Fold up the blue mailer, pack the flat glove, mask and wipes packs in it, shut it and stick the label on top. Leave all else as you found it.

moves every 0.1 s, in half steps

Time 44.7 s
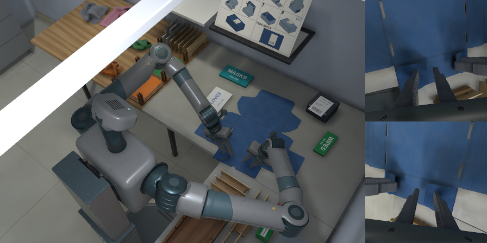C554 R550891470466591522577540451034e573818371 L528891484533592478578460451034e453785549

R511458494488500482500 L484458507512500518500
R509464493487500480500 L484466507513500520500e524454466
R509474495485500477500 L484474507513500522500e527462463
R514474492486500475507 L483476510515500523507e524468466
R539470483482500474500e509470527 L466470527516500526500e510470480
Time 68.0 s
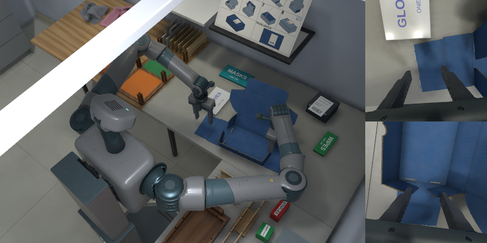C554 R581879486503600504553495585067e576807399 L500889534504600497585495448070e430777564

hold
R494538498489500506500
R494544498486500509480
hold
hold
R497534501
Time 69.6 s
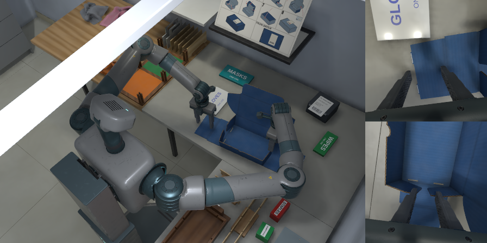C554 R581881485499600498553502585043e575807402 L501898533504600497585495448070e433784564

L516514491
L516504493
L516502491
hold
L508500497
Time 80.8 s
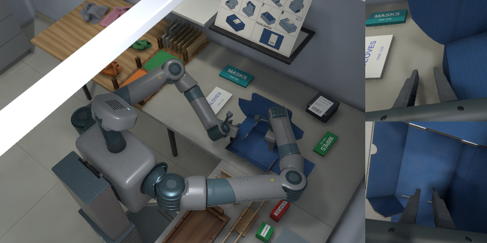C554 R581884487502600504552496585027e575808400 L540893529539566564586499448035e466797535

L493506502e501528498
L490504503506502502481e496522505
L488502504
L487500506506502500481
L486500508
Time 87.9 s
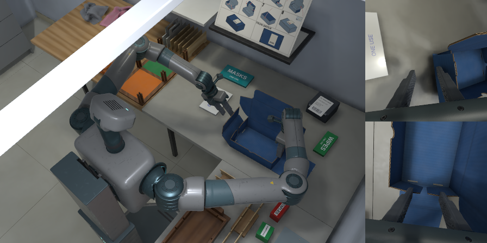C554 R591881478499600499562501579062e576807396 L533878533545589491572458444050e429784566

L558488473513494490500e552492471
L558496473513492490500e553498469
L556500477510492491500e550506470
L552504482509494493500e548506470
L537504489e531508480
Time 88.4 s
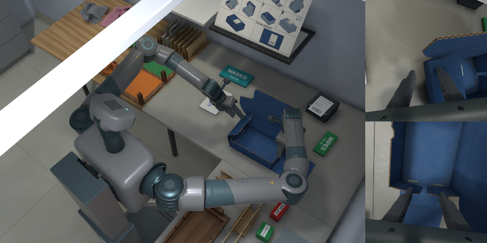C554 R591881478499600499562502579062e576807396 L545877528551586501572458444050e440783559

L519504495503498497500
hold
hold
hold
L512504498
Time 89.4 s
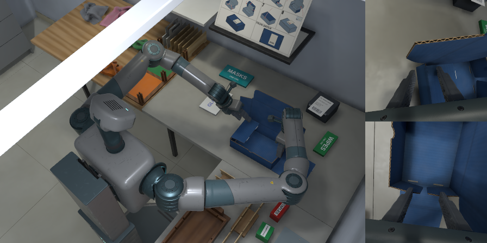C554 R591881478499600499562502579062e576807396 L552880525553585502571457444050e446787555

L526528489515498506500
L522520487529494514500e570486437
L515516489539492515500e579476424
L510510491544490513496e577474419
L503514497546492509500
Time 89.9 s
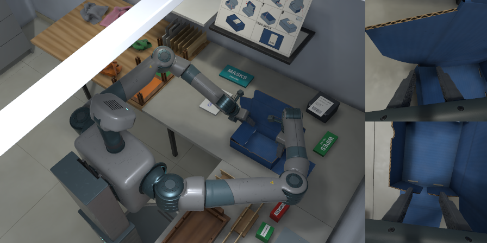C554 R591881478498600499561502579062e576807396 L556884523546586521576474440047e459785543

L500516500546494509495e559510431
L500518500538496506500e542534452
L498520499531498504496e525550473
L497518501526498499500e513558488
L497522501525500497495e510562491
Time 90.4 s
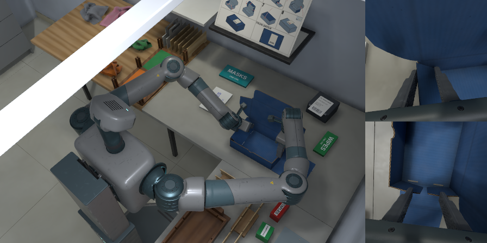C554 R591881478498600499561502579062e576807396 L556887523542578547579495439040e468790533

Re498514506 L496536505527500491500e507584494
L494548504529500486500e503600493
L494542504523500485500e496584499
hold
L493508506
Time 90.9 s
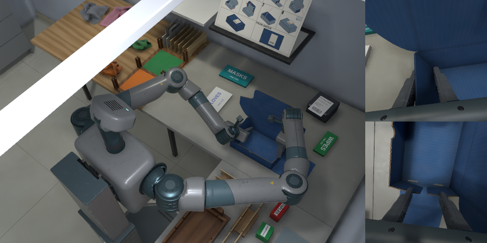C554 R591881478498600499561502579062e576807396 L555893523548564560579500438036e469806531

L493500508500500500481
L492498510
L492496510499500502470
L493496506
L497496503
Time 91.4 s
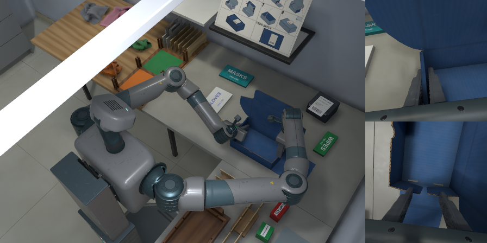C554 R591881478499600499561502579062e576807396 L553893525547564561579500438010e468806533

L499498502
hold
hold
hold
hold
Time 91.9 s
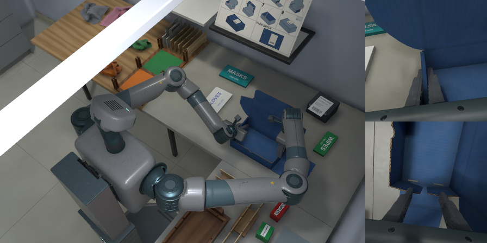C554 R591881478499600499561502579062e576807396 L553893525547564561579501439009e468806533

hold
hold
hold
R496528499 L500502500505500493500
R496524499 L500506500513500488500e500532494
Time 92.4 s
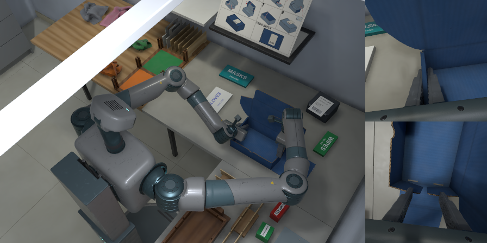C554 R591881478499600499562502579062e576807396 L553893525547564561579501439008e468806533

R496522499 L500508500521500480500e497560492
R496518499 L500510500525500480500e496574488
L501520498521500485500e494572487
R496518499 L498530499521500485500e500574478
L498542499
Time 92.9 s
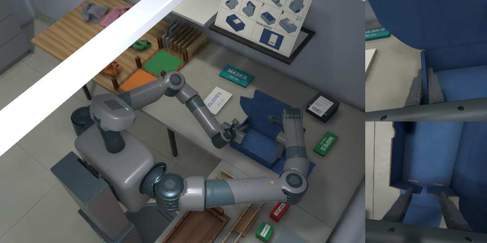C554 R591881478499600499561502579062e576807396 L553893526551556565579500439009e466815534

L498552499
L498552499518500488500
hold
R498518499497500503500 L498550499
L498550499518500486511
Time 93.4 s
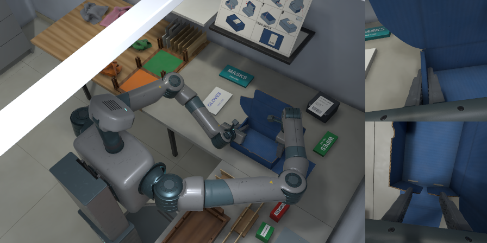C554 R591880478499600498561502579063e576807397 L553893526551556566579500439009e465817534

hold
hold
L497542503
L496542505
L496550505
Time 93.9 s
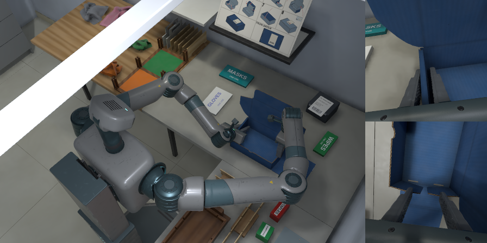C554 R591881478499600498561502579063e576807397 L553895525552558562578497437020e464817535

L494558504e510572459
L493560506e511576457
R499518497 L493552506529496488516e508568462
R504504501500500500500 L504502501500500500500e500500500
hold
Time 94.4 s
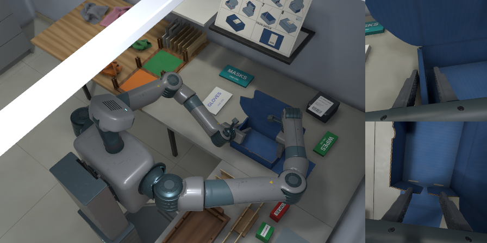C554 R591881478499600498561502579063e576807397 L553896524551563558577497436036e463818537

hold
hold
L494496500512500492492
R494502498
hold
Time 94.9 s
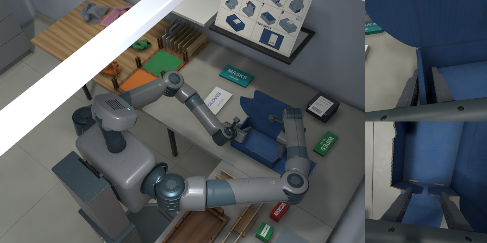C554 R592881478499600499561502579065e576806396 L555895525552561560577497437028e463817536

L496504499505500498492
L496504499503500497500
L496504499503500497515
L495492502510498495500
L491480507517496496506
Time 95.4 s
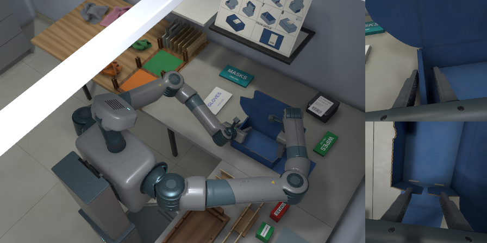C554 R592881478499600499561502579065e576806396 L554895525551560561578497438036e464817536

L489462506514496497500
L487448506504498501500
L483424495487498510500e493440523
L477412482476500518500e488422530
L481426477479500515500
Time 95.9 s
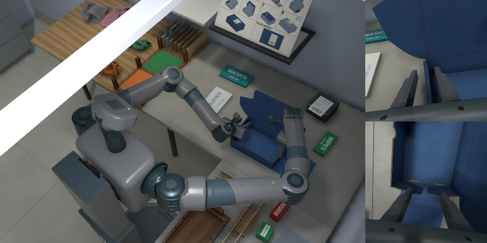C554 R592881478499600499561502579065e576806396 L552882525547563562579500439040e463808538

L487460484487500510500
L494488493
hold
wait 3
L497498501
L496498500
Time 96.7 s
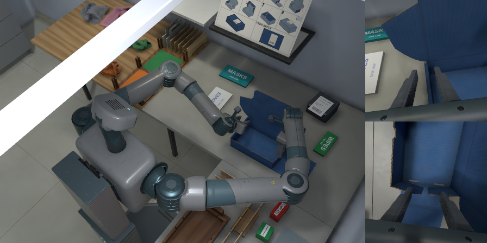C554 R592881478499600499561502579065e576806396 L550877523544568558579501439040e463804540

hold
hold
hold
R496472499 L497474497489500506496
R498448499500502500500 L501452487477498515492
R505448493500516500500 L517448464470498521492
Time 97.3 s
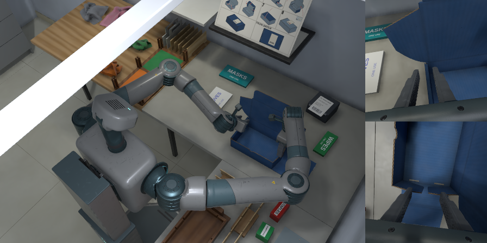C554 R592877478499600499562502579065e576805396 L550874522542573555579500439032e462801541

R512470485500530500500 L531470437470500521492e535482460
R520492478500542500500e501496487 L537508427470500521500
R527502476501546498500 L530542434473500519500
R526502478501548498500 L511576457474500518500
R521506480501546498500 L495596474480500513500
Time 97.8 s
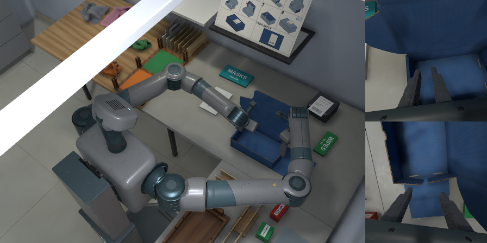C554 R596874474499600499581501558065e576803392 L557877509528588538580500440024e468802532

R521508480500546500500 L490602492486500508500
R523512481500546500500 L493596495
R525516480499548502500 L494574498
R525518480499548502500 L497550497e503530488
R523520479499546502500 L496532499500500500500
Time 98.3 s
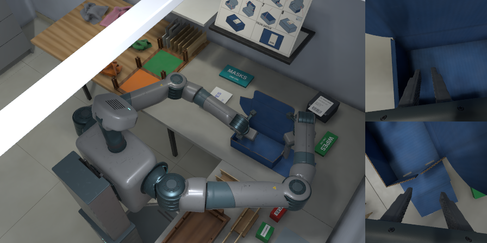C554 R602878470498600500596502526065e576805389 L555896508525591532580500440024e468815531

R523518479500546500503 L497526501
R523518479502546501500 L497516501
R525520480502546501500
R525522480501546503500
R526522482499546502500
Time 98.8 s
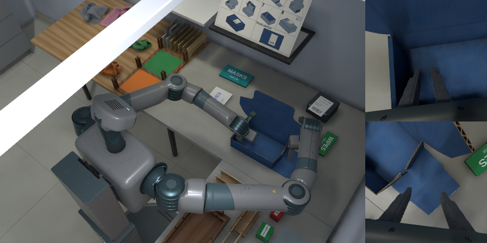C554 R607882465497600501600504492068e576808387 L556897508525591533580500440024e468816530

R526520482499548502500e499506497
R524520482499548502500e500506500
R525520480499548502500e499508497
R525520480499546502500e499508497
R525520480499546502500
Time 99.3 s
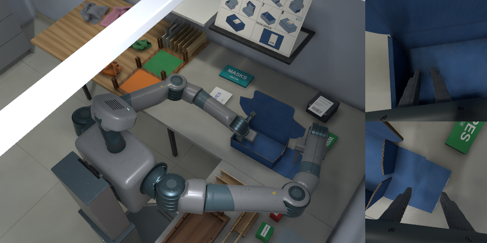C554 R613887461495600502590505457068e576809385 L556897508525591532580500440024e468816530

R524518482501544503500
R517510490502530501500
hold
hold
hold
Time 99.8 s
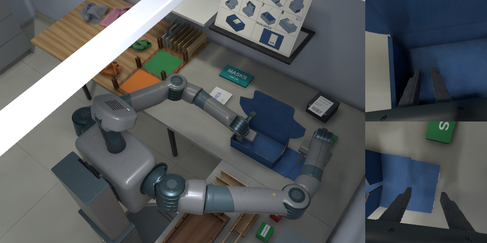C554 R617889459495600504579506440068e575810384 L556897508525591532580500440024e468816530

R500522500498502499500
R502542501496502499500
R496554505
R490546509
R487528510501500498500
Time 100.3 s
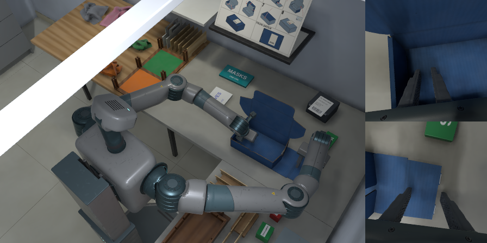C554 R616897459496600502579505439068e575814387 L556897508525591532580500440024e468816530

R486512509
R485502511
R485500511
R487500510
R491498507
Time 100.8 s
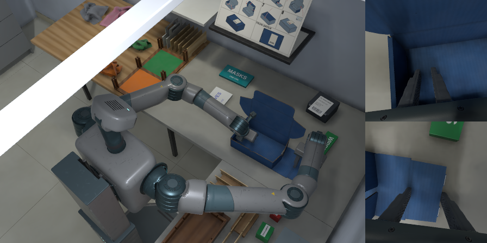C554 R614899460497600502579504439070e575815387 L556897508525591533580500440024e468816530

R489486506
R488472508
R485456511
R479448515
R472446521
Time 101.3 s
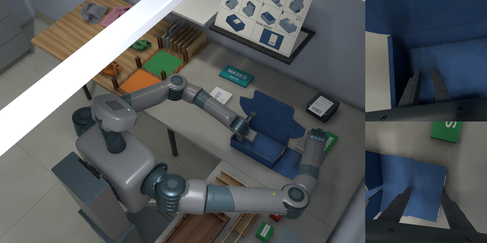C554 R614893461497600502579503439071e575812386 L556897508525591533580500440024e468816530

R466450525e503476508
R462460530
R460470531
R460484530
R466500525502498505484
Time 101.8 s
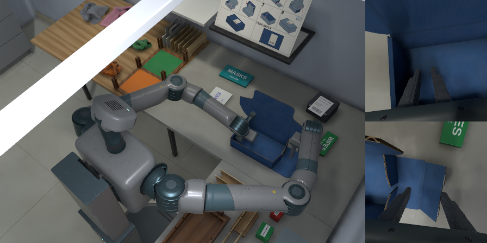C554 R608884465499600501579502438071e576808387 L556897508525591533580500440024e468816530

R476524518
R485550511
R500568500502500501480
R507562494498500495460
R505550493496500494500
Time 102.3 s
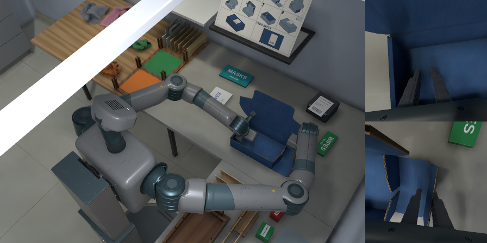C554 R606893467498600502579503439016e575812389 L555897508525591532580500440024e468816530

R503534497496500494500
R500516500
R500506500
hold
R498500499500500500484
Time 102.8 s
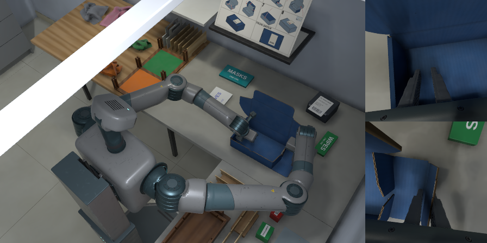C554 R607897467500600500579500439016e575814389 L555897508525591533580500440024e468816530

hold
hold
hold
R500498500
R498484499
